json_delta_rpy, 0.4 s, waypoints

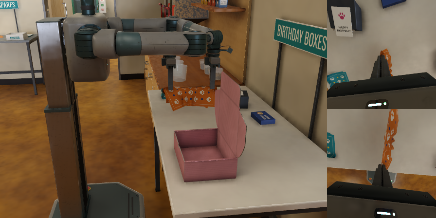R 444 48 967, 0 0 -100, -5 -100 0, 2. L 667 36 966, 0 0 -100, -5 -100 0, 2. Base. Camera 254 -1580 1474, 9 93 -36, 100 -10 -1

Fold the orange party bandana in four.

{"right": {"position": {"x": 4.0, "y": 103.0, "z": -8.5}, "rotation": {"roll": 0.1, "pitch": -0.1, "yaw": 0.0}, "grip": 0.04}, "left": {"position": {"x": 4.3, "y": 102.6, "z": -8.0}, "rotation": {"roll": 0.0, "pitch": 0.1, "yaw": 0.0}, "grip": 0.04}, "base": {"forward": 0.0, "left": 0.2, "turn_left": 0.0}}
